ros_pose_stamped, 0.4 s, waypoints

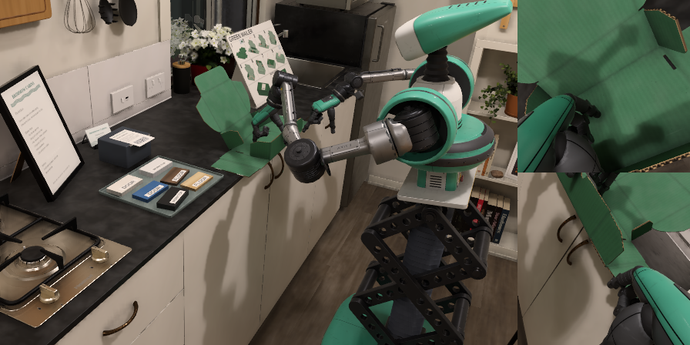R 446 -233 891, 6 7 -100, 74 66 10, 72, tips 15 -12 123, 15 106 123, 6 44 74, -10 41 66, -22 39 60. L 521 41 932, -31 -6 -95, -94 -13 31, 67, tips 17 9 122, 14 -102 124, 6 -44 74, -10 -40 66, -21 -39 60. Base. Camera -107 1498 1631, 37 -81 -46, -90 -44 6
right_pose: {position: {x: 0.4456, y: -0.2335, z: 0.8910}, orientation: {x: 0.409, y: 0.911, z: 0.046, w: 0.015}}
right_gripper: {position: 0.0723}
right_thumb: {thumb_x: 0.0150, thumb_y: -0.0124, thumb_z: 0.1230}
right_index: {index_x: 0.0146, index_y: 0.1062, index_z: 0.1234}
right_middle: {middle_x: 0.0060, middle_y: 0.0437, middle_z: 0.0742}
right_ring: {ring_x: -0.0099, ring_y: 0.0406, ring_z: 0.0658}
right_little: {little_x: -0.0217, little_y: 0.0394, little_z: 0.0596}
left_pose: {position: {x: 0.5212, y: 0.0410, z: 0.9323}, orientation: {x: 0.746, y: -0.647, z: -0.098, w: 0.123}}
left_gripper: {position: 0.0668}
left_thumb: {thumb_x: 0.0175, thumb_y: 0.0087, thumb_z: 0.1223}
left_index: {index_x: 0.0141, index_y: -0.1024, index_z: 0.1243}
left_middle: {middle_x: 0.0060, middle_y: -0.0438, middle_z: 0.0740}
left_ring: {ring_x: -0.0101, ring_y: -0.0402, ring_z: 0.0658}
left_little: {little_x: -0.0210, little_y: -0.0389, little_z: 0.0596}
base: {forward: 0.0000, left: 0.0000, turn_left: 0.000}

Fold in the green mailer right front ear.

right_pose: {position: {x: 0.4412, y: -0.2336, z: 0.8978}, orientation: {x: 0.410, y: 0.911, z: 0.046, w: 0.015}}
right_gripper: {position: 0.0745}
right_thumb: {thumb_x: 0.0152, thumb_y: -0.0119, thumb_z: 0.1232}
right_index: {index_x: 0.0142, index_y: 0.1115, index_z: 0.1209}
right_middle: {middle_x: 0.0060, middle_y: 0.0434, middle_z: 0.0742}
right_ring: {ring_x: -0.0098, ring_y: 0.0400, ring_z: 0.0663}
right_little: {little_x: -0.0211, little_y: 0.0394, little_z: 0.0600}
left_pose: {position: {x: 0.5177, y: 0.0420, z: 0.9213}, orientation: {x: 0.744, y: -0.644, z: -0.115, w: 0.137}}
left_gripper: {position: 0.0518}
left_thumb: {thumb_x: 0.0170, thumb_y: 0.0081, thumb_z: 0.1231}
left_index: {index_x: 0.0157, index_y: -0.0913, index_z: 0.1269}
left_middle: {middle_x: 0.0068, middle_y: -0.0438, middle_z: 0.0742}
left_ring: {ring_x: -0.0102, ring_y: -0.0396, ring_z: 0.0658}
left_little: {little_x: -0.0206, little_y: -0.0388, little_z: 0.0597}
base: {forward: 0.0000, left: 0.0001, turn_left: 0.000}
